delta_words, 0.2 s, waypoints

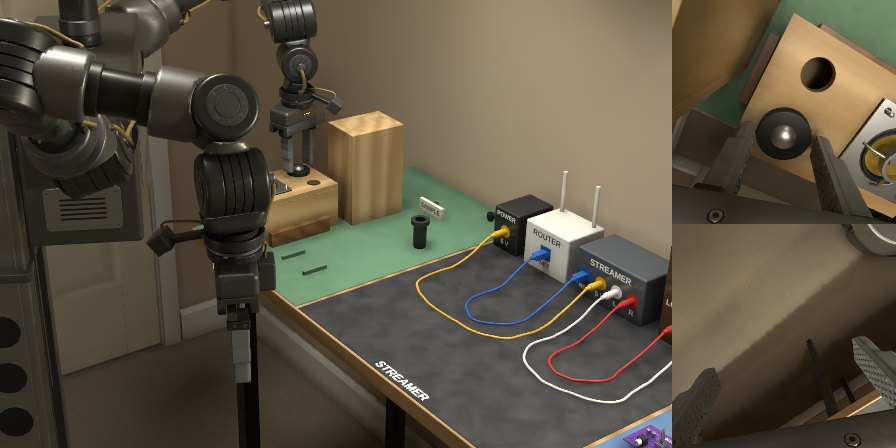R -113 710 1124, 0 100 0, -13 0 99, 110. L -74 865 2041, 0 100 0, -65 0 -76, 47. Camera 1782, 0 44 90, 100 0 0

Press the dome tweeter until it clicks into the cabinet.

R right 0 L right 0 close 3
